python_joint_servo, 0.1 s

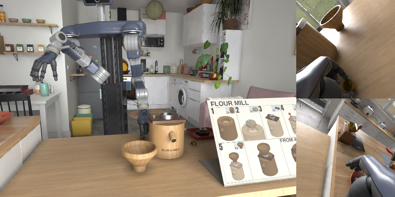R joints -70 53 62 124 -47 -95 -29, 442 -154 326, 5 0 -100, 100 1 5, 96, tips 15 -12 123, 21 106 124, 4 106 125, -13 107 122, -28 104 102. L joints 4 -30 15 106 6 -41 5, 309 282 21, -1 0 -100, -93 -37 0, 18, tips 15 -24 124, 15 -70 125, 6 -44 75, -10 -40 66, -22 -39 60. Torso joints 675. Base. Camera 1319 508 401, -97 -19 -17, -19 98 0
right.servo_j([-1.226, 0.931, 1.086, 2.156, -0.812, -1.651, -0.498])
right.gripper.move(0.096)
right.move_thumb(0.015, -0.012, 0.123)
right.move_index(0.021, 0.106, 0.124)
right.move_middle(0.004, 0.106, 0.125)
right.move_ring(-0.013, 0.107, 0.122)
right.move_little(-0.028, 0.104, 0.102)
left.servo_j([0.065, -0.522, 0.256, 1.845, 0.102, -0.708, 0.088])
left.gripper.move(0.018)
left.move_thumb(0.015, -0.024, 0.124)
left.move_index(0.015, -0.070, 0.125)
left.move_middle(0.006, -0.044, 0.075)
left.move_ring(-0.010, -0.040, 0.066)
left.move_little(-0.022, -0.039, 0.060)
torso.move(0.675)
base.move(0.000, 0.000, 0.000)

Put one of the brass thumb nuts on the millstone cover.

right.servo_j([-1.227, 0.930, 1.084, 2.154, -0.815, -1.650, -0.497])
left.servo_j([0.065, -0.520, 0.251, 1.831, 0.097, -0.693, 0.095])
left.gripper.move(0.012)
left.move_thumb(0.015, -0.028, 0.124)
left.move_index(0.015, -0.065, 0.125)
left.move_middle(0.007, -0.044, 0.074)
left.move_little(-0.021, -0.039, 0.060)
